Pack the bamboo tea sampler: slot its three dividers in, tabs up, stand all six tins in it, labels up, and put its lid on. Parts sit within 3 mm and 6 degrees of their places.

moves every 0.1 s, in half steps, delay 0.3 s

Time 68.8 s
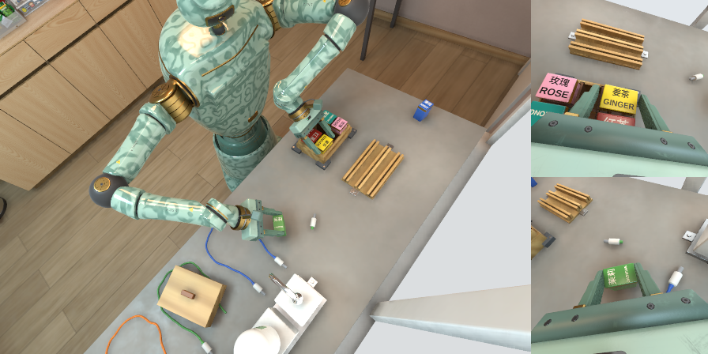C563 R480703306572569504508498400051e372647319 L519704374554569452434500425070e540628436

R520430548500488500500e510474498 L563464480509504509500
R534442575500482500500 L590482475513504514500
R542462593500476500500 L602496482515504518500
R545480603500474500500 L601502505515504518500
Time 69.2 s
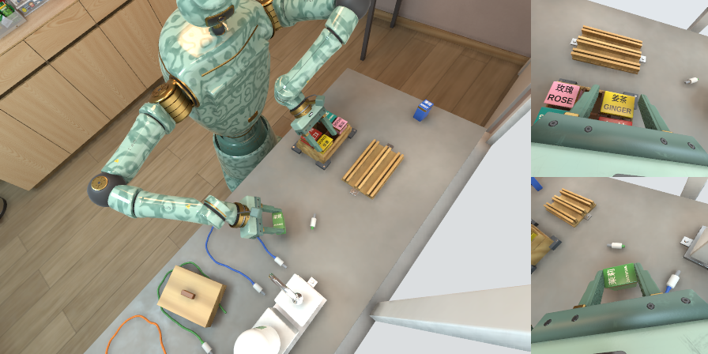C563 R481696308572569506509498400051e371646319 L521698373552571453434500425070e542625440

R544486607502474499500 L595504536516506517500e534508575
R544484607502474499500e562472487 L589502561517506519500
R544484607502472499500 L587502570518506520500
R545484605500472500500 L588502568520504520500
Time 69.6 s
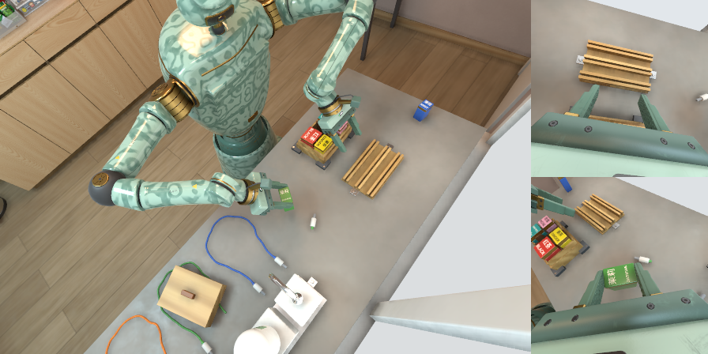C563 R488688326570570516524498403051e378641317 L541696370542581460432499427070e551629453

R544488605500474500500 L592506562522504519500
R545486603502474499500 L597504553522506519500
R543484604501474497500e589476508 L599502547520506520500
R545484603501474497500 L600500545519506518500
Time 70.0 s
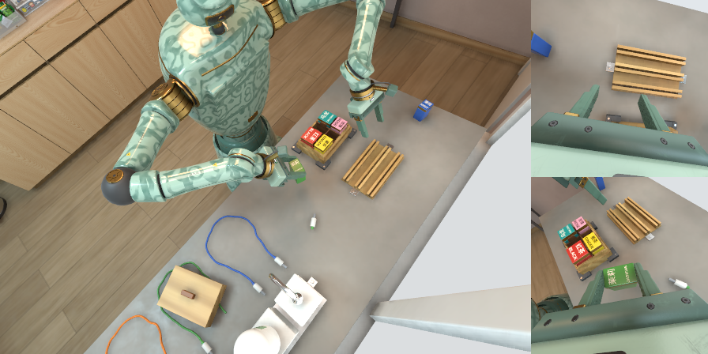C563 R498685348565570530543498410051e393635315 L559697383528591469429499430070e556630469

R543484604500474500500 L600502545521506517500
R542486602500474500500 L599502543523506516500
R543486599501474497500 L597500539520506515500
R535494583501478497500 L584500534517506514500
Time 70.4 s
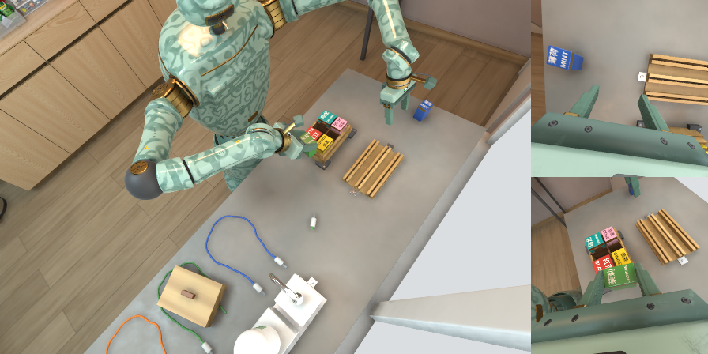C563 R507682370559570541559498419051e411631316 L580697393514597482426498433070e557632473

R523508555502486499500 L565498527513504509500
R511514528502492499500 L539498518509502505500
L517496508
R499500503 L503498503
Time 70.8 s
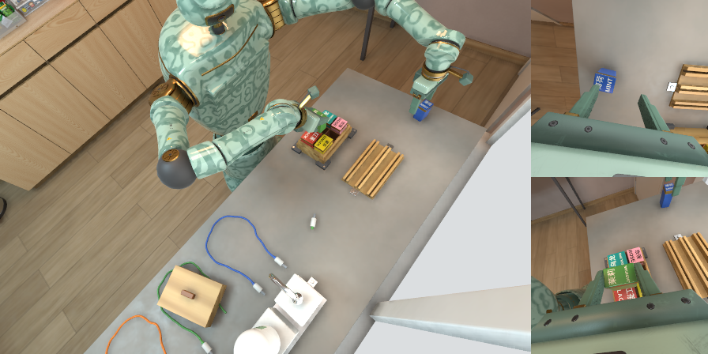C563 R516681391550570551573498431051e430630321 L600698401501600495424497436070e555636461

hold
L498500501502500499500
hold
hold
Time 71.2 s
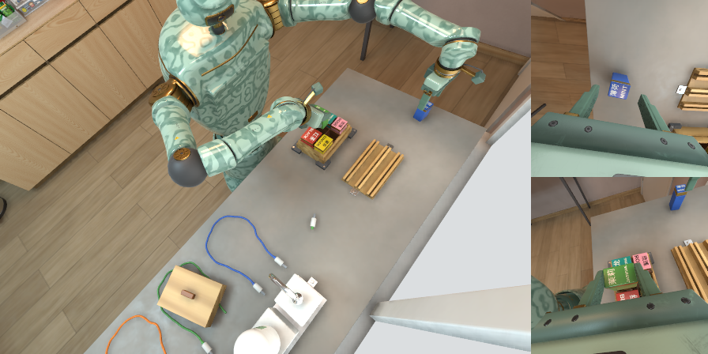C563 R517682394548569554575499434051e434632322 L605698404498600499423498436070e553640454

hold
R500510500498500501500 L498506501499500498493
R503520501 L498514501
R503522501498502501500 L498518501
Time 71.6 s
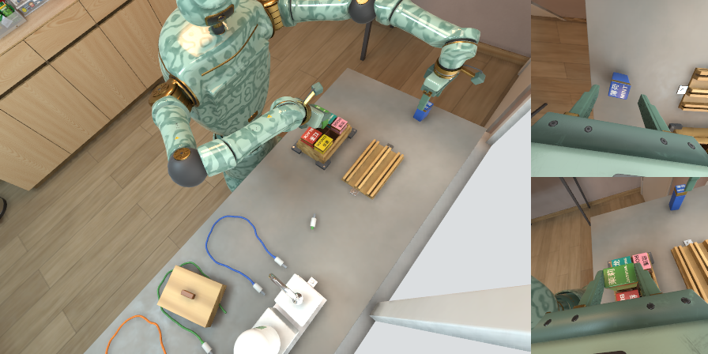C563 R518683394548569554575499434051e434632322 L605698404498600500423498436070e553640454

R500520500e505500502 L498520501
R498522501e505502502 L498518501
R498528501e507510501 L498516501
R498536501e506514499 L498508501
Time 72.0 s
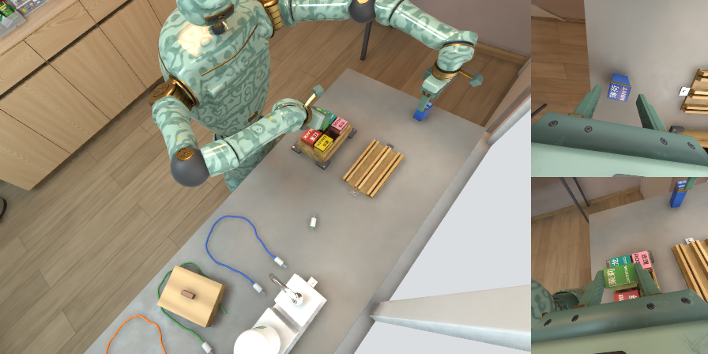C563 R518686394548570553575498434051e435633323 L605701404499600499423499436063e554640455

R498542501e508520499 L498504501502500499500
R498542501e509520500
R498540501e509520500
R498532501e507514501
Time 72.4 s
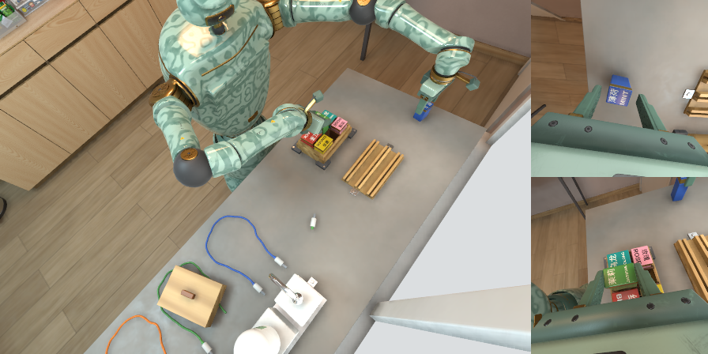C563 R518692394548570552575498433051e436634323 L605704404499600499423499436063e554642455

R497524499e504512500
R500510500e502506499
Re499504498
hold
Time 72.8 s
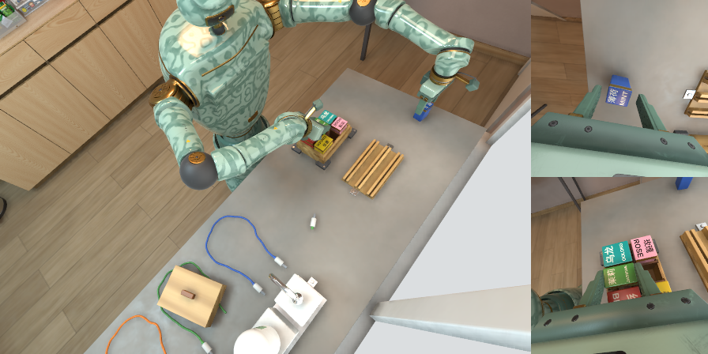C563 R518701394548570552575498433051e438638323 L605704404499600500423500436063e554642455

R498498501
hold
hold
hold
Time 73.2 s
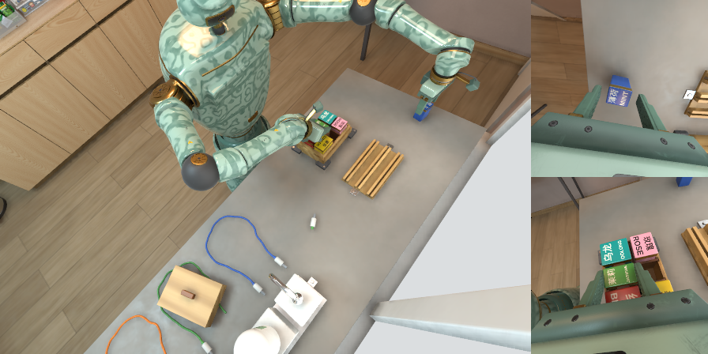C563 R518702394548570552574498433051e438639323 L605704404499600500423500436063e554642455

R498498501500500500514 L498498501500500500469
hold
hold
hold
R499494498 L500494500
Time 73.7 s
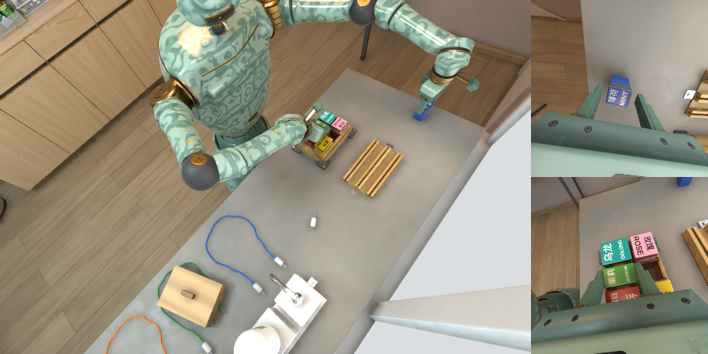C563 R518702394548570552575498433056e438639323 L605704404499600500423500436042e554642455

R496474495 L498472501500502500493
R488454488500504500500 L488446499500506500500
R467456462499510498500 L462430493498520501500
R446470434501516497500e415476473 L432430485498534501500
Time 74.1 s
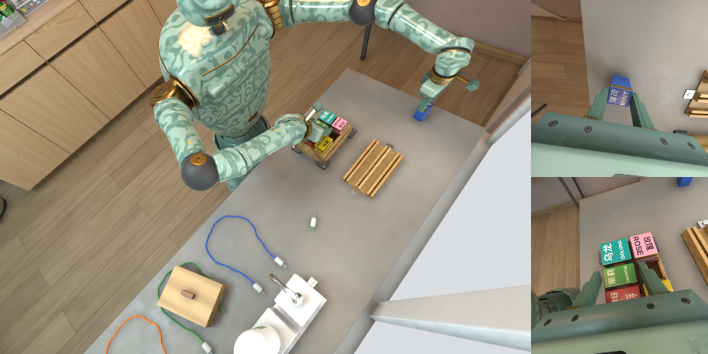C563 R518701394548570552574499433065e438639323 L605704403499600500423500436037e554642455

R434486418502520499500 L407448479500546500500
R432496412502522499500 L393470476500552500500
R431502411500524500500 L388484476501554502500
R429502411500524500500 L388484476499556503500
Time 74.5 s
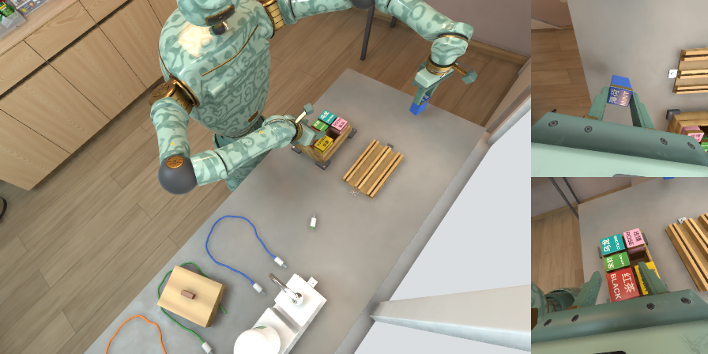C563 R510693384554569548569498427065e427634319 L595690401500600500413500451037e554633460

R429502411500522500500e378514498 L387482474499556503500
R431502411499522498500 L387482474499556503500
R431502411499522498500 L387484474501556502500
R430502409502524499500 L387486474500556500500
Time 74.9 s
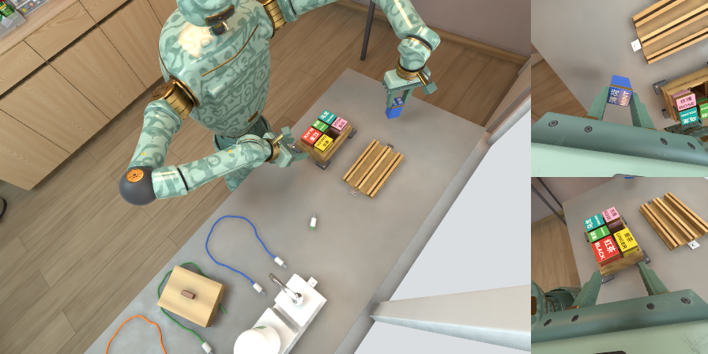C563 R496694365562568539555498417065e402636314 L573687396500600500401500488037e554625466

R428502410502524499500 L388484472498556501500
R428502410500524500500 L389484474499556503500
R430502409497522499500 L393484476501554502500
R430502409500522500500 L401486479500550500500
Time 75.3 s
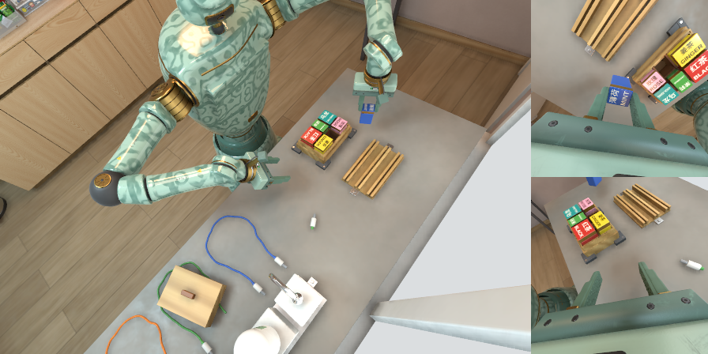C563 R482694346568567529541498409065e377642318 L550684391500600500404500528037e551621464

R429502407500524500500 L426500483498536501500
R429502407500524500500 L454514490499522503500
R430502409500524500500e450532545 L479514497501510502500
R429502407499522498500e459530541
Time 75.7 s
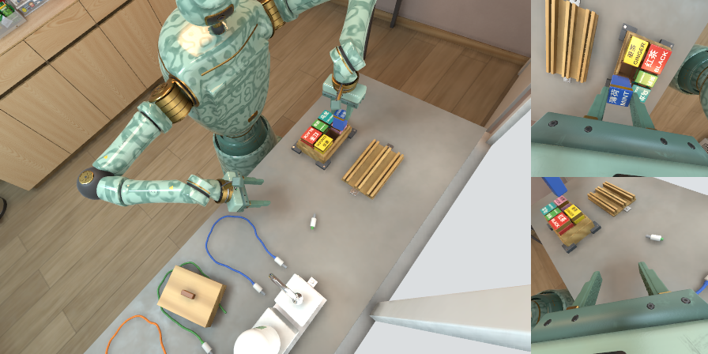C563 R467694327573566518525498403065e357650327 L528681386500600500421500561037e547617457

R427502408499522498500e468528536
R427500408500524500500
R427502408500524500500
R427504408500524500500
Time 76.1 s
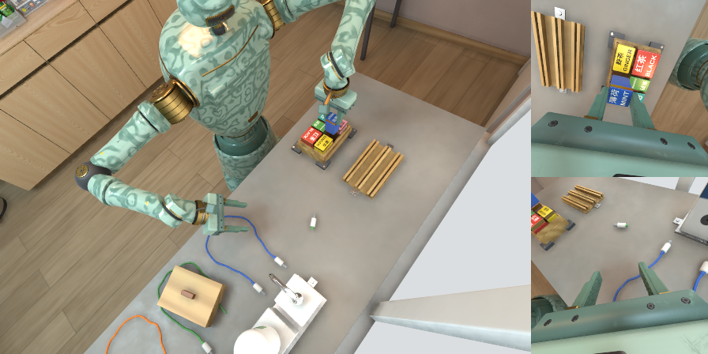C563 R452695308576565506509498400065e347657336 L524683385499600500425499566037e547619454

R429502407500524500500
R427500408499524498500e496506506
R428502410499524498500e502508499
R428502410500524500500e505506496
